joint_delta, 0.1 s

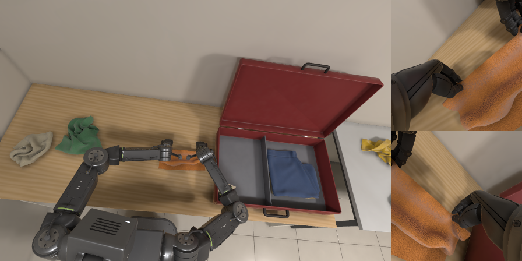R joints 39 50 -44 101 42 -68 34, 561 -264 850, -4 0 -100, 100 8 -4, 0, tips 11 38 102, 17 48 106, 2 47 105, -10 41 102, -23 43 92. L joints 78 1 -99 76 45 -73 86, 553 -101 848, -4 0 -100, -100 0 4, 0, tips 14 -35 103, 19 -47 106, 4 -46 105, -11 -40 102, -24 -41 92. Torso joints 703. Base. Camera 125 -152 1965, 45 -7 -89, 7 -99 12

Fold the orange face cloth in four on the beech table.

R494537514568507479533500t506524486i499482492m502491496r500501500l500501500 L553513469572522484553500t503474486i497520491m500509496r500500500l500500500 B500500500
